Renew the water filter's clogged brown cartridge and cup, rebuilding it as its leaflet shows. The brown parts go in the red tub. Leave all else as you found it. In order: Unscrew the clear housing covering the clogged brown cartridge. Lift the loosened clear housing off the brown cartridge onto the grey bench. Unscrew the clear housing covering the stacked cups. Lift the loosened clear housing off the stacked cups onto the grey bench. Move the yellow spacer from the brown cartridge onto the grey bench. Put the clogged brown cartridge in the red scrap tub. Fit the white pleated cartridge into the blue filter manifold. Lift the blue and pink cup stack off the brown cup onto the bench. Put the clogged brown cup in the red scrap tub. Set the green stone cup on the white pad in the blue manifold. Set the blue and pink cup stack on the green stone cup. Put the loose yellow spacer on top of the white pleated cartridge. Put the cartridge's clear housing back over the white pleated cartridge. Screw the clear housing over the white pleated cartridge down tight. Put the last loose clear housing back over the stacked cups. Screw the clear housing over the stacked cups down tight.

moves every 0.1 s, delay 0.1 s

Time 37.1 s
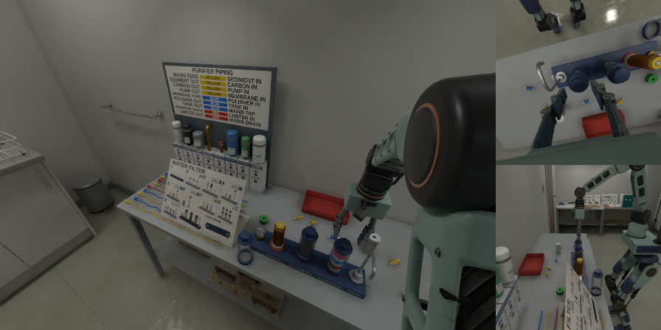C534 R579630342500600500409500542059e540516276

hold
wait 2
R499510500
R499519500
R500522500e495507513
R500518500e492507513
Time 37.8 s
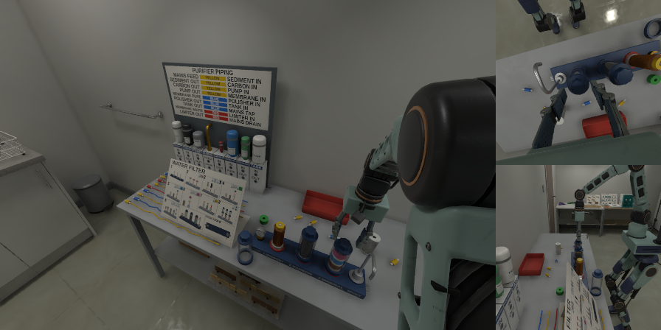C534 R579634342500600500409500542059e540517278

R499511500500500499500
hold
hold
R500500500500500500467
R500500500
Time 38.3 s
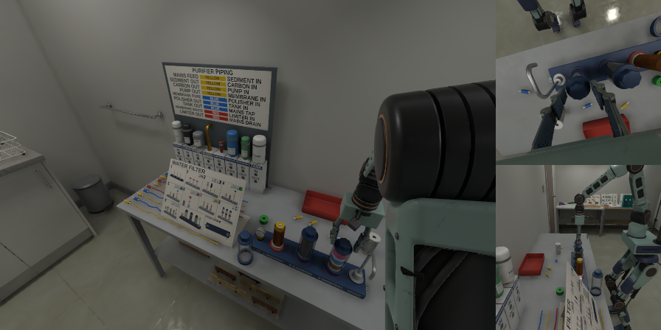C534 R578639342500600500409500542059e538519282

hold
hold
hold
hold
R500500500500497500500
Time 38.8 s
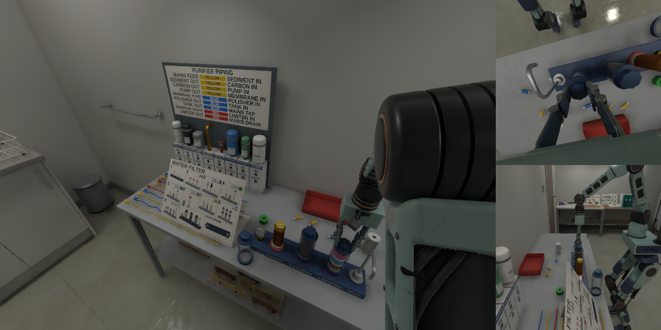C534 R579639342500600500409500542037e538519282

R500500500500483500500
R500500500500466500500
R500500500500454500500
R500500500500447500500
R500500500499445500500
